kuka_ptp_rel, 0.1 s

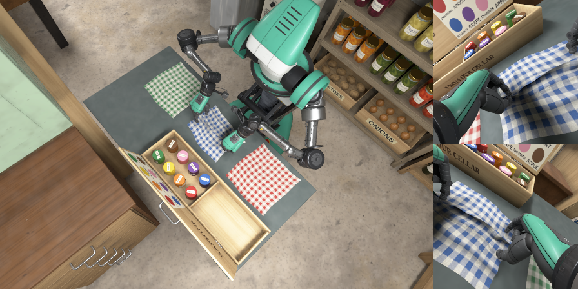R joints 80 52 -58 133 51 -89 72, 491 -93 19, -1 15 -99, 100 3 0, 30, tips 15 16 124, 15 79 125, 6 44 71, -9 39 63, -22 40 57. L joints 70 46 -48 130 45 -93 64, 507 97 14, 0 -14 -99, -100 3 0, 0, tips 16 -37 123, 20 -51 124, 7 -45 62, -10 -43 56, -22 -42 51. Torso joints 112. Base. Camera 922 387 1264, -29 -24 -93, -73 68 5

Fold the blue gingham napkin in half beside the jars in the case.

R: PTP_REL {A1 0.35, A2 -0.03, A3 0.41, A4 0.04, A5 0.59, A6 -0.41, A7 -0.09}
R: GRIP(34.6)
R: SET_index({index_x 0.3, index_y -1.9, index_z 0.3})
R: SET_middle({middle_x -0.2, middle_y 0.1, middle_z 1.6})
R: SET_ring({ring_x 0.1, ring_y 0.1, ring_z 1.4})
